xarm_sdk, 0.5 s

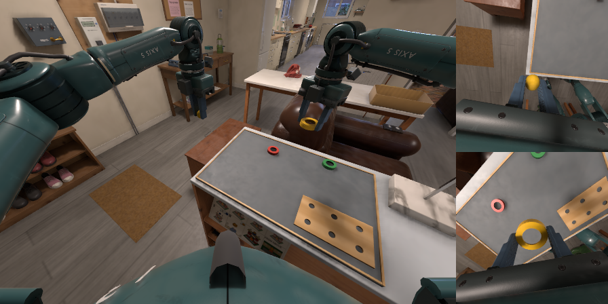R 527 -255 1096, 0 0 -100, -85 -53 0, 52. L 571 93 1102, 1 -3 -100, -64 -77 2, 23. Base. Camera 113 1 1347, 74 0 -67, 0 -100 0
right.set_servo_cartesian([527.3, -255.4, 1096.2, 179.8, 0.1, -58.0])
right.set_gripper_position(404)
left.set_servo_cartesian([571.2, 93.5, 1102.3, 179.0, -1.2, -39.4])
left.set_gripper_position(179)
base.move(0.0, 0.0, 0.0)

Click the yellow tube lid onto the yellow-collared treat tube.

right.set_servo_cartesian([526.8, -256.6, 1096.2, 179.9, 0.2, -58.1])
right.set_gripper_position(327)
left.set_servo_cartesian([570.7, 92.2, 1102.9, 179.1, -1.2, -39.4])
left.set_gripper_position(0)
base.move(-24.0, -58.2, -15.4)
